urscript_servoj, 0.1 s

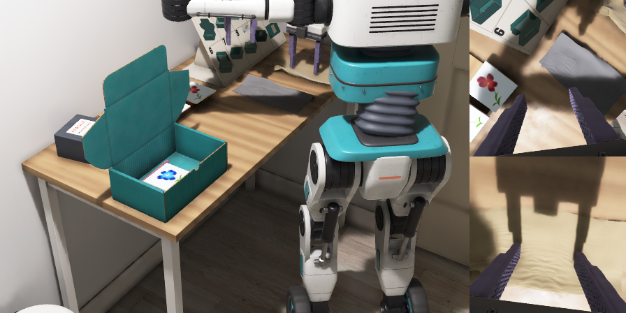R joints 74 -16 -95 51 -102 80 -73, 461 127 21, 1 0 -100, -63 -78 0, 80. L joints 87 86 -79 129 -85 97 -130, 321 362 199, 0 1 -100, 11 -99 -1, 64. Torso joints 373. Base. Camera -1606 572 1106, 82 -8 -57, -10 -99 0
servoj([1.2983, -0.2716, -1.6613, 0.8898, -1.7735, 1.3939, -1.2739]) # right
rq_move(96) # right
servoj([1.5269, 1.5026, -1.3736, 2.2528, -1.4813, 1.6974, -2.2773]) # left
rq_move(127) # left
set_torso([0.373])
set_base([0.000, 0.000, 0.0000])

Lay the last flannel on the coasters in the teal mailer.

servoj([1.2931, -0.2736, -1.6645, 0.8838, -1.7757, 1.3887, -1.2766]) # right
set_base([0.000, 0.000, -0.0004])
